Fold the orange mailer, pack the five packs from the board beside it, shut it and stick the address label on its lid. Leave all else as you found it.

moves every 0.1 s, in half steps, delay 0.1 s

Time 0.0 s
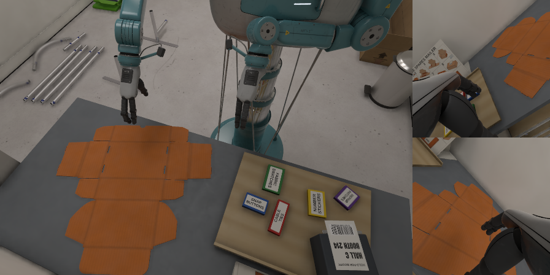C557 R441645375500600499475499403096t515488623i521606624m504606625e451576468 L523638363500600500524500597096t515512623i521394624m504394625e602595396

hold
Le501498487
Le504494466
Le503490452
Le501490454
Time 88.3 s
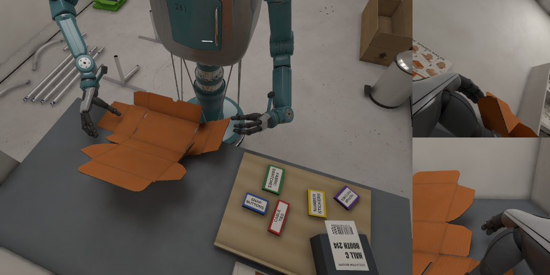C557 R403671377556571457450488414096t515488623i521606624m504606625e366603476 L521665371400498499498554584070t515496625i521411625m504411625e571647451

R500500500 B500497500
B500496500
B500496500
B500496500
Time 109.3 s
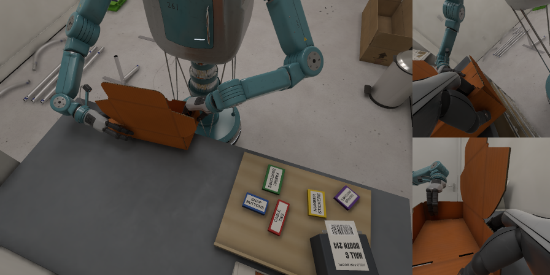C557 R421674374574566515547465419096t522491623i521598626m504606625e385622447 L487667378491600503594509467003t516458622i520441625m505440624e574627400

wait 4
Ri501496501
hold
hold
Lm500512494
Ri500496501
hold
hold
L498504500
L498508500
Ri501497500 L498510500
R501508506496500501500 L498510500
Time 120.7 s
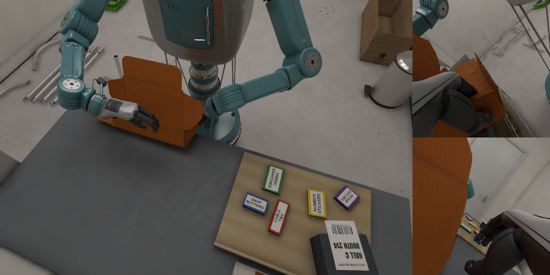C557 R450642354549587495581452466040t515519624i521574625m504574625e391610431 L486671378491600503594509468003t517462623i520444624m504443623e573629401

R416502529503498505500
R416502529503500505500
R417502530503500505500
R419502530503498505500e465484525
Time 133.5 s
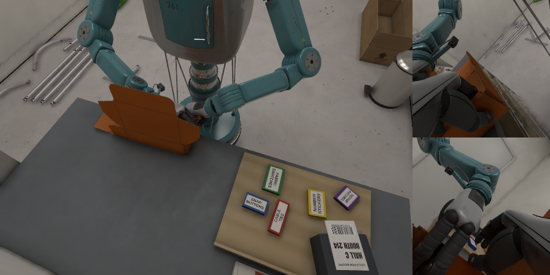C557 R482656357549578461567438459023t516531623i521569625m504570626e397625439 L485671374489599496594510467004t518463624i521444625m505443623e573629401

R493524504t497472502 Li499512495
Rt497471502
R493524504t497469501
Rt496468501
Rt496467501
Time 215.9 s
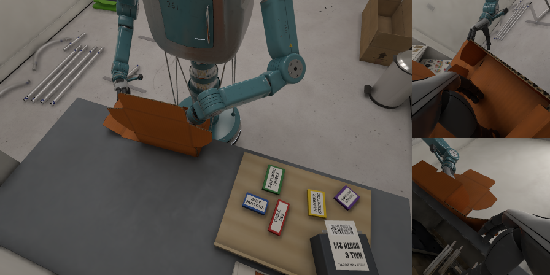C557 R412687408518558420513418444065t515504624i521590625m506578624e409641517 L472677366493598483595502469063t514490624i520412626m504411626e560631397

R491442473515480503500m498518503
R502448483517474504500m499508501
R506448490516470506500i500499501m500500499
R506450492516466506500m500497500
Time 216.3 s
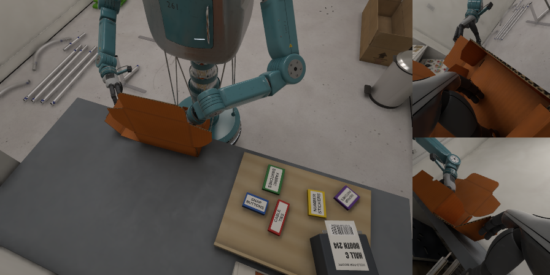C557 R411676404527567431525426438071t515504624i521590625m504592626e391633516 L472677366493598483595502469063t514490624i521412626m504411626e560631397

R506456492516468506500m500498500
R503474495509480504500i500501500
hold
hold
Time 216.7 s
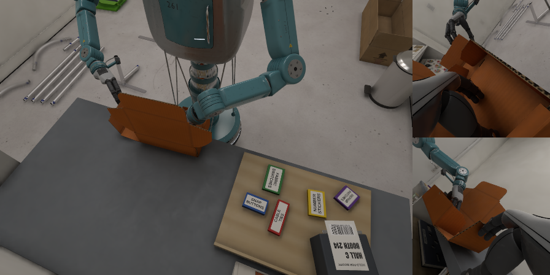C557 R412668404536574442539432438069t515504624i521587626m504590625e373620508 L472677366493598483595502469063t514490624i521413626m504411626e560631397

Ri500503499
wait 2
R498520500495510497500i500503500 Lt502494500i500505500m500507499
R495540503490522494500i501503500 Lt502484499i500511500m500510499
R491548506488528495500 Lt503475496i500518498m500512498
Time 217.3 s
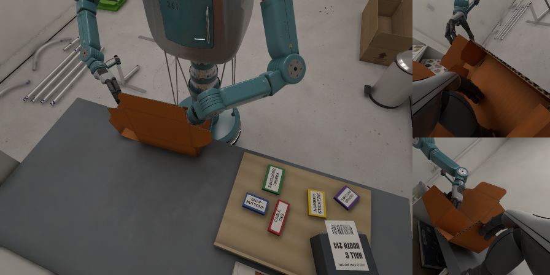C557 R412670404535572440537431438070t515504624i521589625m504590625e375622509 L472677366493598483595502469062t514490624i521413626m504413625e560631397

R491548506486528495500 L506516501t503477497i500517499m500506499
R491548506486530495500 L504482501504498499500t502491499i500513499m500501500
R493544506489528497500 L504446501506494501500t500515502i501501500m500497501
R497526505494518499500 L495432503512486507500t499522503i501490501m500492501
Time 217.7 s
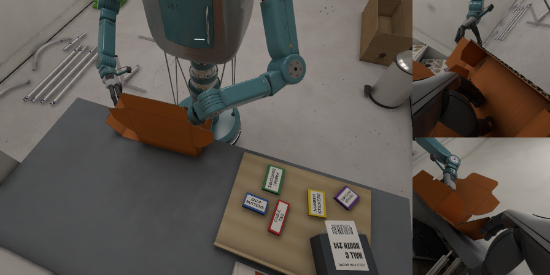C557 R410680405523563426519423439071t515504624i521591625m504590625e397637517 L473674366493599485595503470031t516471622i520426624m505423624e561630396

R499510502i500499500 L491450506519480512500
L493476506514484509500t500508500
R500502500500500500500
R500500500i500499500 L498500500
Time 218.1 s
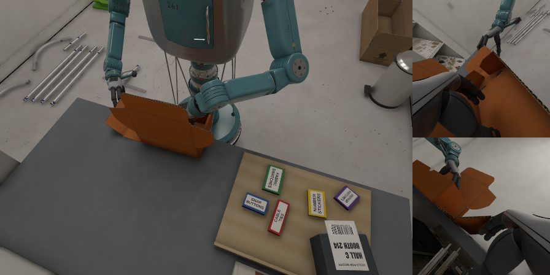C557 R410683405520562424516421440071t515504624i521590625m504590625e400638517 L471665367488599493598510481059t515490625i521416626m504416625e562629396

hold
L500500500
hold
L498498500502498501500
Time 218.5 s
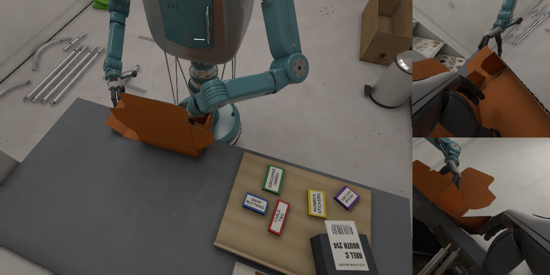C557 R409682405520562424515421440070t515504624i521590625m504590625e400638517 L471665367488599493598511482060t515490624i521416626m504415625e562629396

L495488503510490506500
R502500501 L491478506517482512500
L492474508522478515500
R502502500500502500500 L492474508522476515500
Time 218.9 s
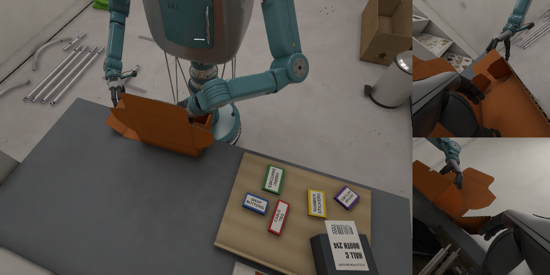C557 R410682405520562424516421440070t515504624i521589625m504590625e400638517 L470661369481598502598519494060t515490624i521416626m504415625e563631398

R500502500 L490474509522476515500
L487474507522476515500
R500500500 L485478508522476515500
L485486508520474514500
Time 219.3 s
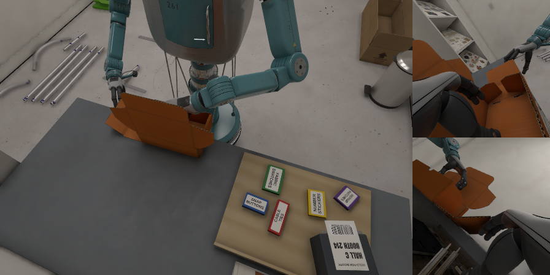C557 R410683405519562424515421440070t515504624i521589625m504590625e401638517 L467656371470595512595528513060t515490624i521416626m504415625e564632400

L483494506520474514500
L481500507520474514500
L479502507520472514500
L479502507519472512500
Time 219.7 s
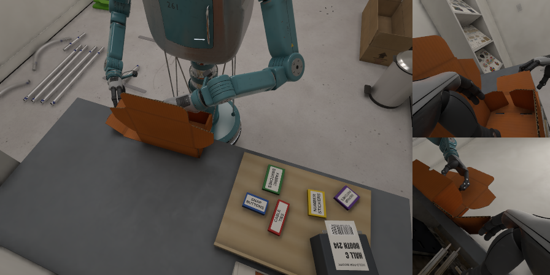C557 R410683405519562424515421440070t515504624i521589625m504590625e401638517 L462655372456588520586534539060t515490624i521416626m504415625e563638408

L479500507519474512500
L481502507520474514500
L482502509520472514500
L480502509520472514500
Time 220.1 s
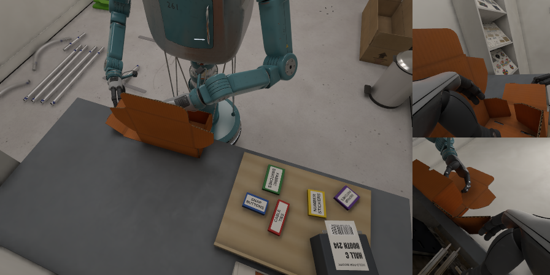C557 R410682405519562424515421440070t515504624i521589625m504590625e401638517 L457654374444580522572534560060t515490624i521416626m504415625e560643416

L479502507519472512500
L479502507519474512500
L480502509520474514500
L480504509520472514500
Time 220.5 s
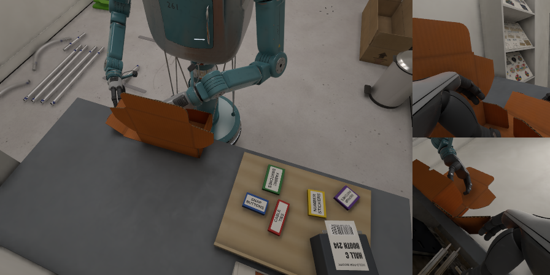C557 R410683405519562424515421440070t515504624i521589625m504590625e401638517 L453654376434572522558531575060t515490624i521416626m504415625e555646424

L478504510519472512500e464516556
L478502510519474512500e470510546
L472504511520474514500e469508542
L460510514519478518500e468504537
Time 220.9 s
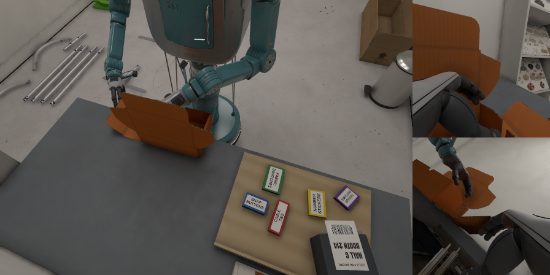C557 R410682405519562424515421440070t515504624i521589625m504590625e401638517 L448654377423562517539523589060t515490624i521416626m504415625e548650435

L437520521516490523500e474502510
L430528523512500524500e475500492
L454520515506502515500e484500492
L485506506
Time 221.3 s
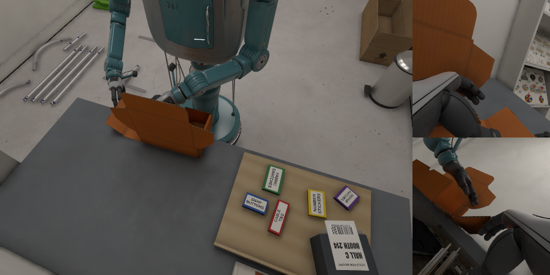C557 R410683405519562424515421440070t515504624i521589625m504590625e401638517 L434658381413547518530519594060t515491624i521416626m504415625e541650438

hold
L500500500500500500500
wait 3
R500500502
hold
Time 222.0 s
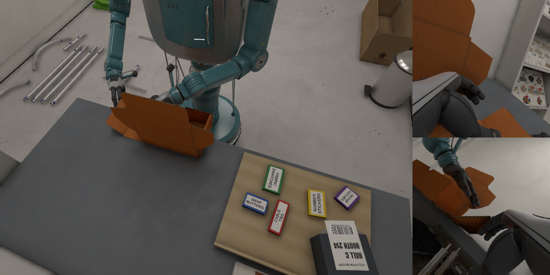C557 R410683405519562424515421440070t515504624i521589625m504590625e401638517 L434658382413546518529519594060t515491624i521416626m504415625e541650438

hold
L502500500
L510504500500502500500
L516506500500506500500
L512512499
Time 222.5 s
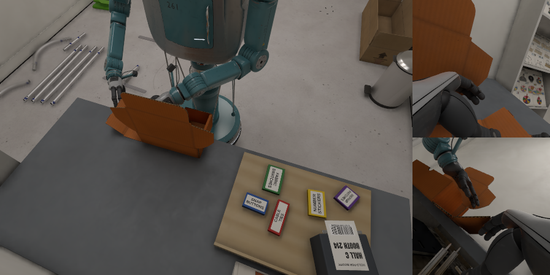C557 R410683406519562424515421440070t515504624i521589625m504590625e401638517 L436659382413546519531519593060t515491624i521416626m504415625e544650436

L504516499
L498518500
L502518500
L512516497
